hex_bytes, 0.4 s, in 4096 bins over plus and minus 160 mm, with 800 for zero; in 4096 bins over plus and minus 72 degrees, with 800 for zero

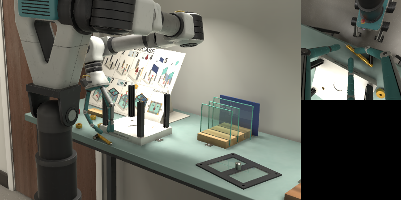R -147 590 1630, 21 93 -29, -56 36 75, 35, tips 0 -38 199, 15 9 199, -15 9 199. Base. Camera 637, 0 28 96, 100 -1 0

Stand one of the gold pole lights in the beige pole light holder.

7FA86290C80C7F47E7CC0800800800800800800800800800800800800
